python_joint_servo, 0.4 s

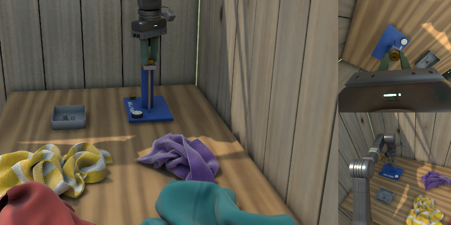R joints -16 52 43 0 85 65, 717 115 191, 0 0 -100, -76 -65 0, 29. Torso joints 411. Base. Camera 550 -1298 575, 15 92 -37, 99 -16 2
arm.servo_j([-0.272, 0.904, 0.753, 0.001, 1.483, 1.128])
arm.gripper.move(0.029)
torso.move(0.411)
base.move(0.000, 0.000, 0.000)

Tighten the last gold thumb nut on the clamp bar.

arm.servo_j([-0.272, 0.904, 0.753, 0.000, 1.483, 2.022])
arm.gripper.move(0.023)
